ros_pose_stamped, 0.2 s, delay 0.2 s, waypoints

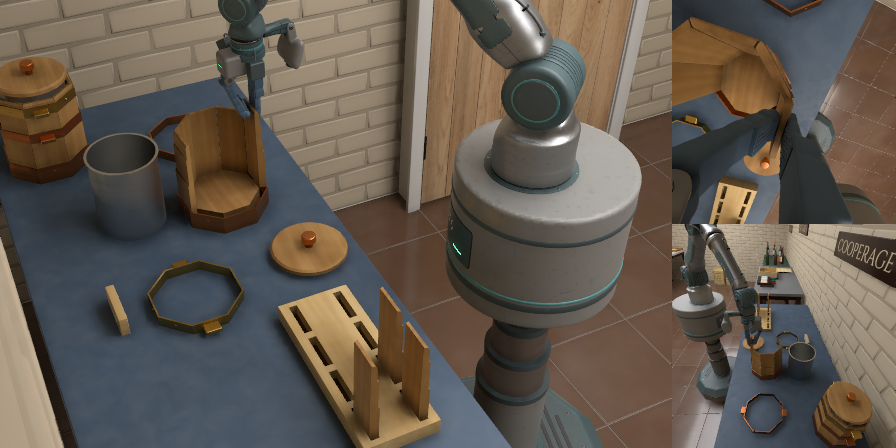R 521 -314 212, -1 0 -100, -94 -33 1, 8. Base. Camera 607 1327 1247, -12 -77 -63, -99 16 -1
pose: {position: {x: 0.5208, y: -0.3137, z: 0.2123}, orientation: {x: 0.816, y: -0.577, z: -0.002, w: 0.004}}
gripper: {position: 0.0081}
base: {forward: 0.0000, left: 0.0000, turn_left: 0.000}

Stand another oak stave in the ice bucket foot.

pose: {position: {x: 0.5208, y: -0.3131, z: 0.1906}, orientation: {x: 0.817, y: -0.577, z: -0.008, w: 0.005}}
gripper: {position: 0.0003}
base: {forward: 0.0000, left: -0.0001, turn_left: 0.000}
